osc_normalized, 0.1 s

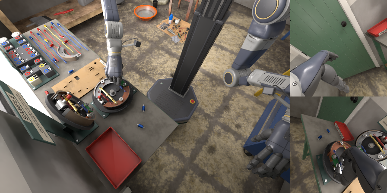R 441 -195 61, 0 0 -100, 85 53 0, 7, tips 18 31 106, 18 63 107, 6 44 75, -10 40 66, -22 39 60. L 442 404 164, 29 0 -96, -96 0 -29, 96, tips 15 12 123, 21 -106 124, 4 -106 125, -13 -107 122, -28 -104 102. Base. Camera 700 138 640, -40 -27 -88, -59 81 2

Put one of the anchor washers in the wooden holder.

[0.000, 0.000, -0.006, 0.000, 0.000, 0.000, 0.84, 0.000, 0.000, 0.000, 0.000, 0.000, 0.000, 0.000, 0.000, 0.000, 0.000, 0.000, 0.000, 0.000, 0.000, 0.000, 0.000, 0.000, 0.000, 0.000, 0.000, 0.000, -1.00, 0.000, 0.000, 0.000, 0.000, 0.000, 0.000, 0.000, 0.000, 0.000, 0.000, 0.000, 0.000, 0.000, 0.000, 0.000, 0.000, 0.000, 0.000]
